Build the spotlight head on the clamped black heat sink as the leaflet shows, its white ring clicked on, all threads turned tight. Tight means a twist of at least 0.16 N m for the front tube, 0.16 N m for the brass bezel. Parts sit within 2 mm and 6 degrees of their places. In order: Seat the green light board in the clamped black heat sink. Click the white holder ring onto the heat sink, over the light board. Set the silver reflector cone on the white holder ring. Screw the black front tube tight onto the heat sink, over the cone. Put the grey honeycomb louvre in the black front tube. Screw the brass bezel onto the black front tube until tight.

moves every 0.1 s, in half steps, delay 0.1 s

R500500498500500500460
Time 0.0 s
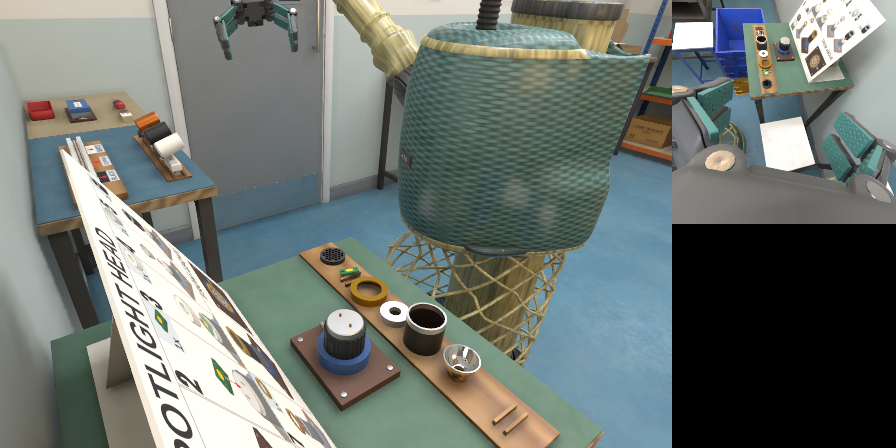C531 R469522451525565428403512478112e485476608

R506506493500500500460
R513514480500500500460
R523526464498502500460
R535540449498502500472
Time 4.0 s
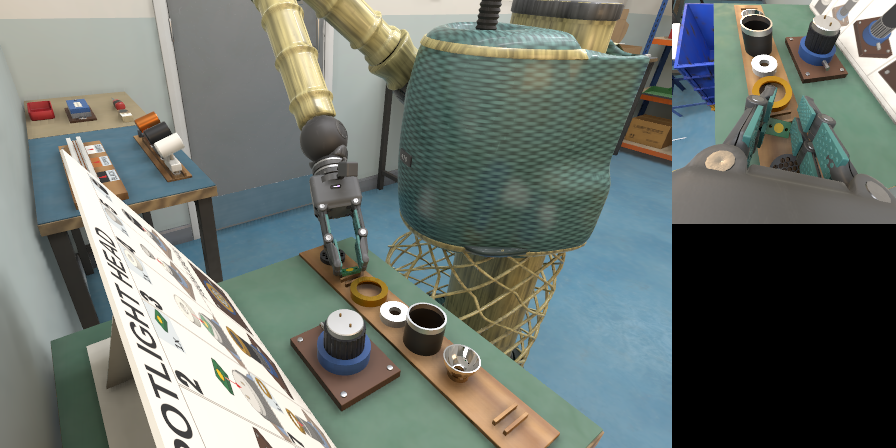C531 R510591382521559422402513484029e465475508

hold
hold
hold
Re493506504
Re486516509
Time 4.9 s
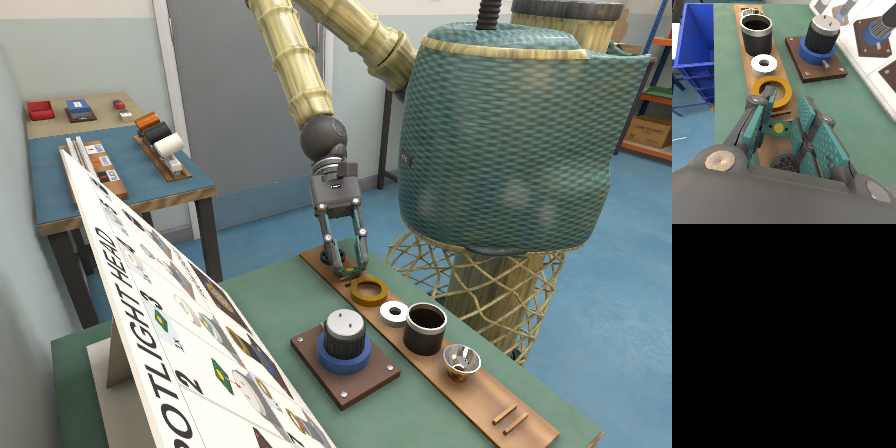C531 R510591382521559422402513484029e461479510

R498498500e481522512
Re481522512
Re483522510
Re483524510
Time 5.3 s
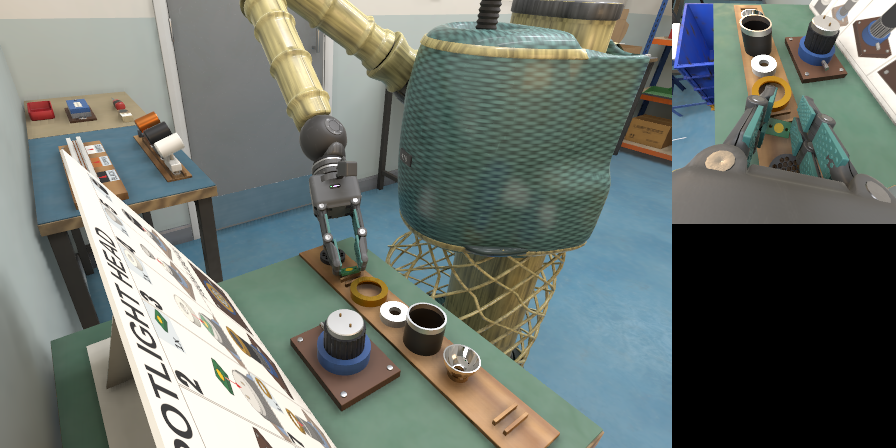C531 R510591382521559422402513484029e457483512

Re481526512
Re481526510
Re481526510
Re481528510
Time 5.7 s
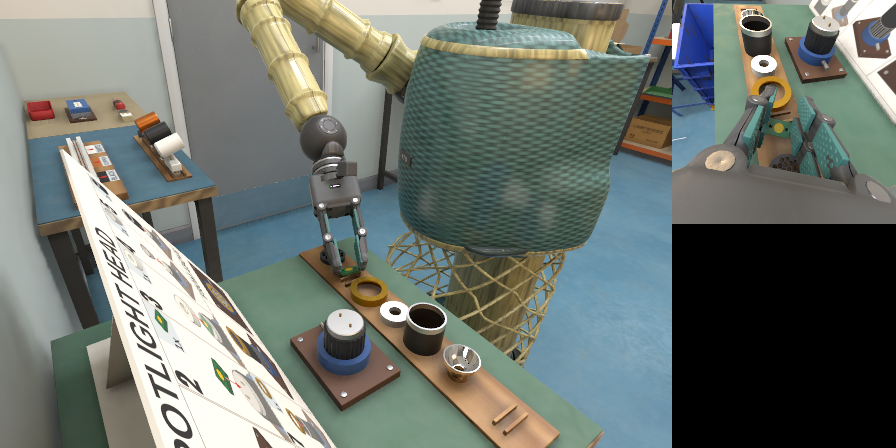C531 R510591382521559422402513483029e454488515

Re481532512
Re481534512
Re479536511
Re476540513
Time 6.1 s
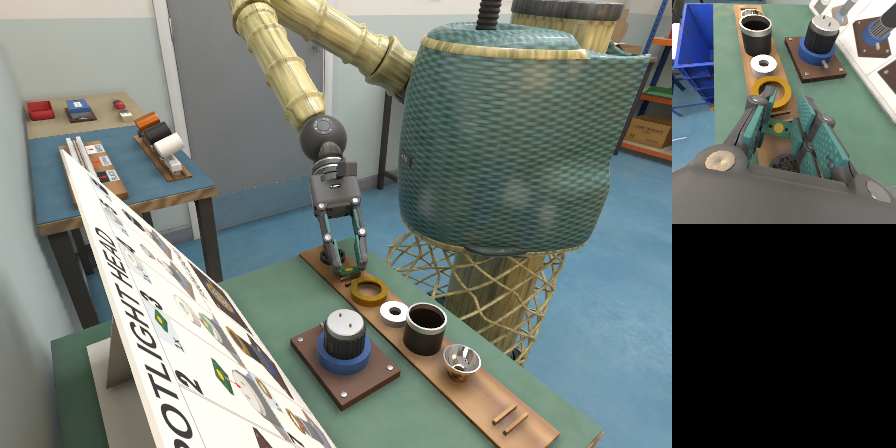C531 R510591382521559422402513484029e450495517

Re476544513
Re476548515
Re476552515
Re476558515
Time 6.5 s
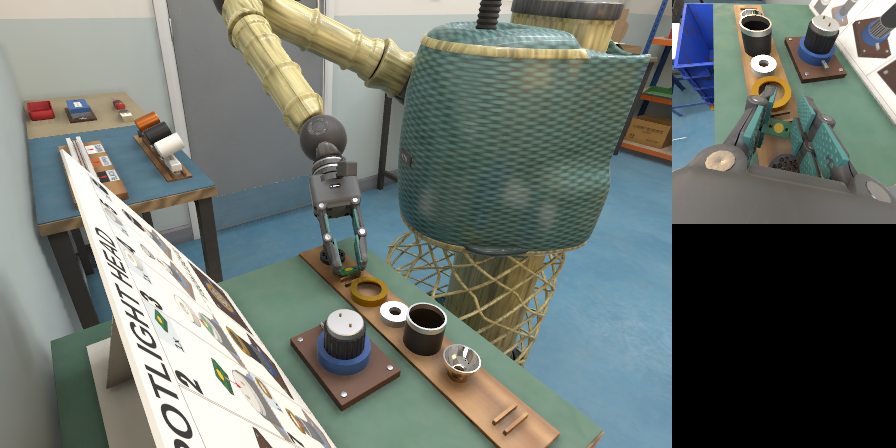C531 R510591382521559422402513483029e445504520

R498500500500502500500e476562515
Re474570514
R501492494e482552508
R503482486500504500500
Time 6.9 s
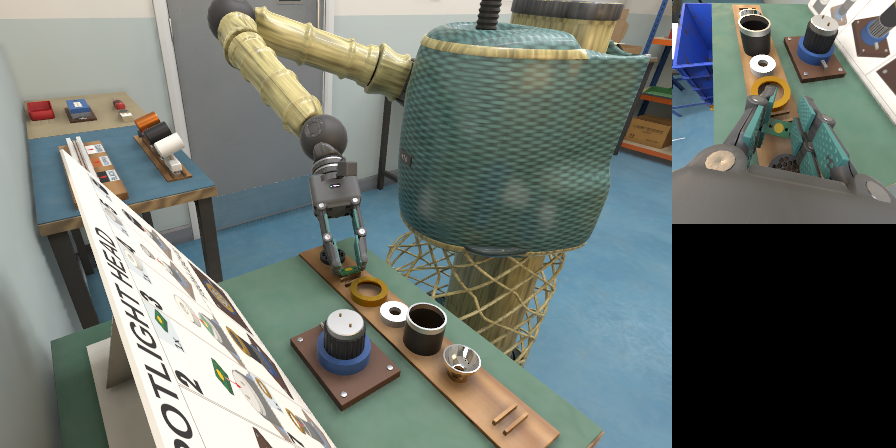C531 R510591382521559422402513484029e440516523

R505474477503512503500
R506474466505524503500
R505476462507532504500
R504478458507534504500
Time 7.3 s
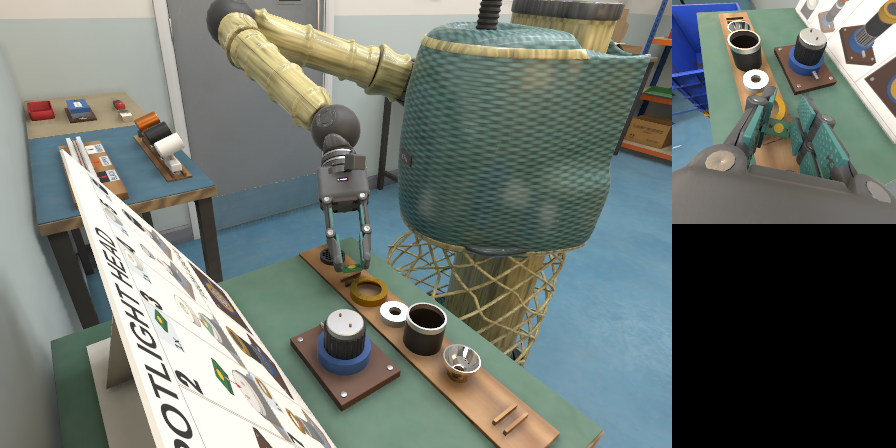C531 R511586377510562422401512496029e440518518

R508478457507534504500
R510480457509536504500
R508482457510536502500
R508482457510536502500
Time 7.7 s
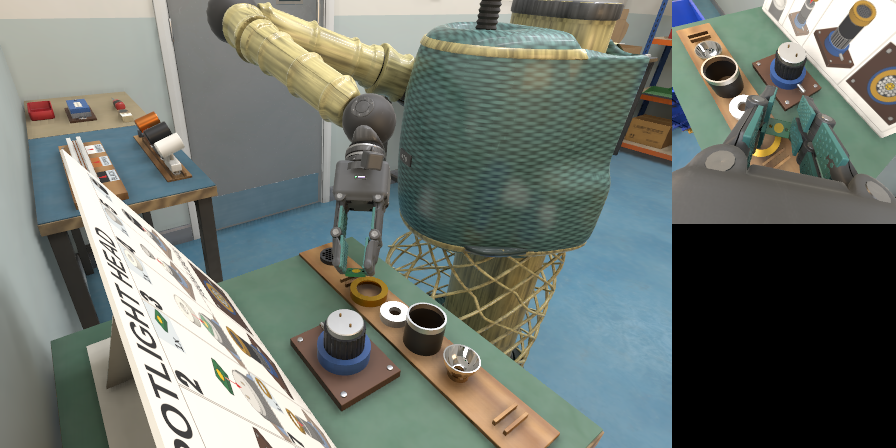C531 R512582368491566426402509519029e445513502

R506482458510536502500
R508482457508536500500
R508484457508534500500
R508484457510534500500
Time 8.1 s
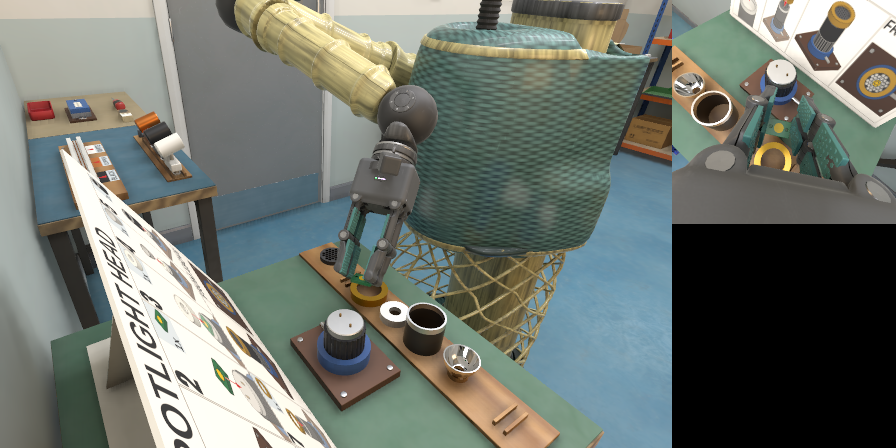C531 R514578358470572437412506548029e456505485

R508484457511536498500
R508486457509536498500
R507488461507534497500
R507486463507530497500e545506441
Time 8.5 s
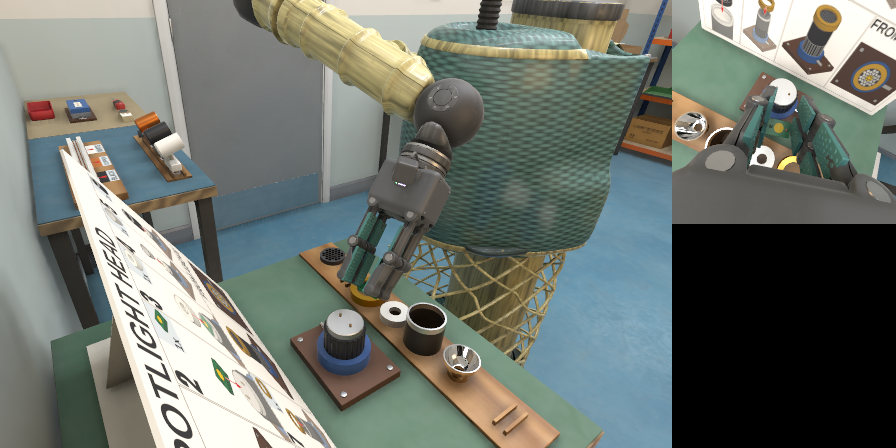C531 R515574349457577453428502570029e468501469

R507488469507524497500e532516452
R505494481504516499500e522512468
R502496490502510500500e510510482
R501496496e498518489
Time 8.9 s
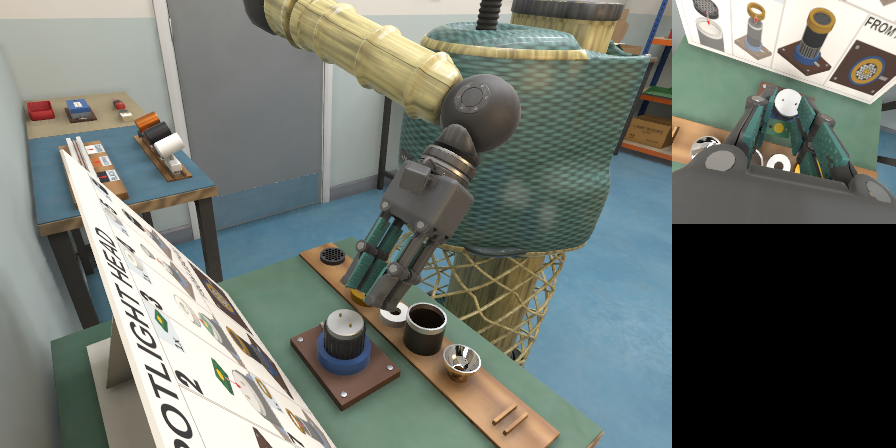C531 R516572343451579464440500580029e475503459

R499498498e493518496
hold
hold
R500500500
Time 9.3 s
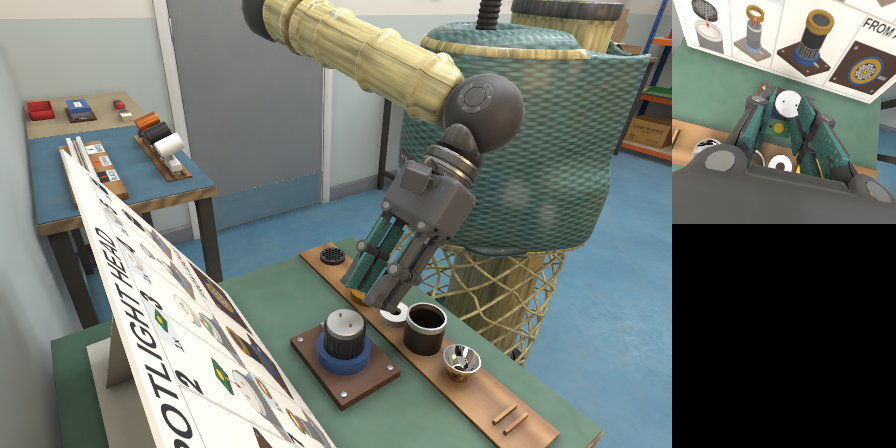C531 R516572342451579464441500581029e475506458

R489500495500502500500
R476502490500504500500
R464504485500506500500
R459506484500506500500
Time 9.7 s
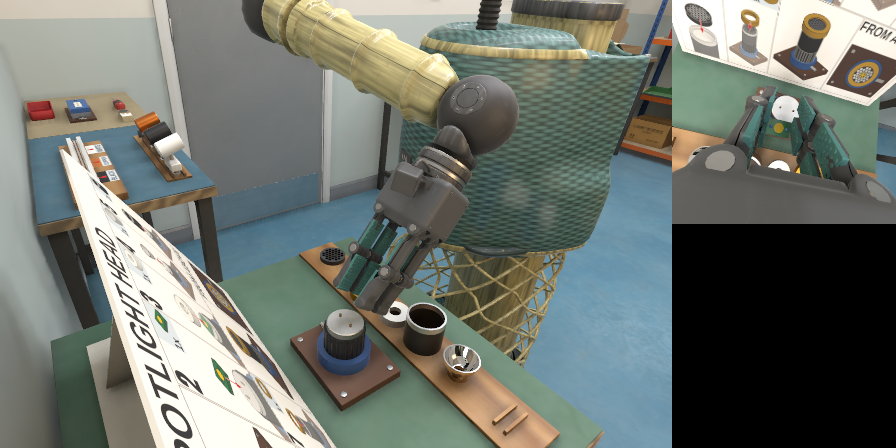C531 R513573341450579465443500582029e474506458

R464510485
R477512493498502500500
R488512497
R498510500500502500500
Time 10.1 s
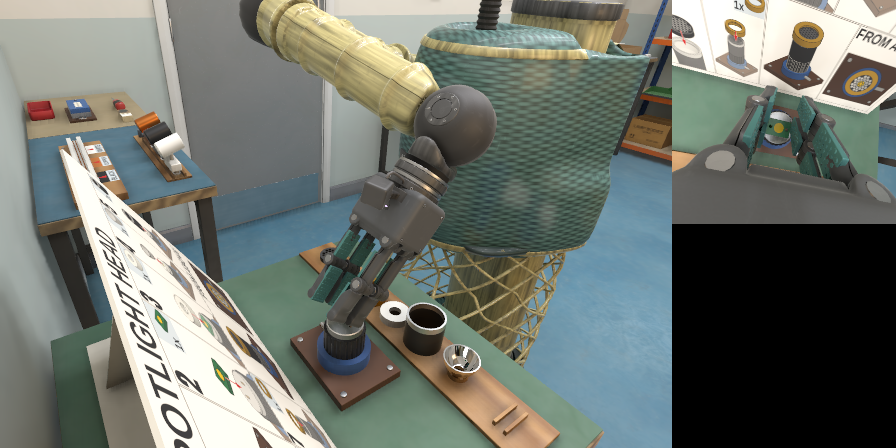C531 R506575338449579466445500584029e473508458

R500510500
R500510500
R500508500
hold
